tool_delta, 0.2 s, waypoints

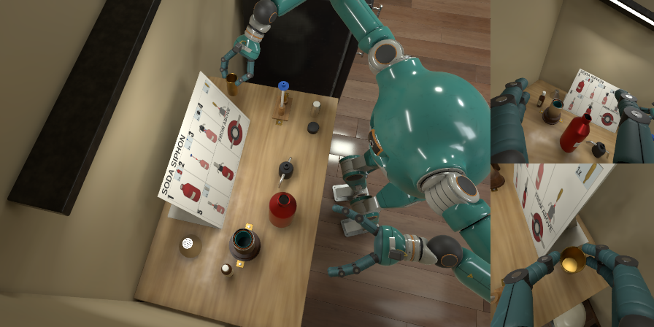R -93 1016 736, -49 72 -49, -80 -14 58, 34, tips 0 -26 146, 12 22 146, -12 27 147. L 173 853 153, -99 7 12, 9 -38 92, 126, tips 0 75 145, 12 -74 147, -12 -74 147. Base. Camera 2028, -4 92 38, 100 5 0

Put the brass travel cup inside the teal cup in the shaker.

R562434467513502485485t500503499i500500500m500495499 L500500500 B500500500
